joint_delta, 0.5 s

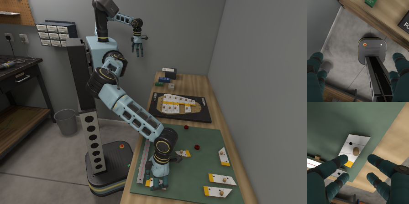R joints 70 120 -103 76 -77 69 -134, 87 -714 62, -14 1 -99, -7 -100 0, 31, tips 19 -24 131, 19 24 131, -19 24 131, -19 -24 131. L joints -10 128 32 128 -50 80 -41, 342 227 293, 0 0 -100, 0 -100 0, 112, tips 19 66 131, 19 -66 131, -19 -66 131, -19 66 131. Torso joints 746. Base. Camera -98 -1049 678, 36 76 -54, 91 -40 5

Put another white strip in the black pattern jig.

R499500502503499500504499t500500501i500499500m500500500r500501500 B500500500
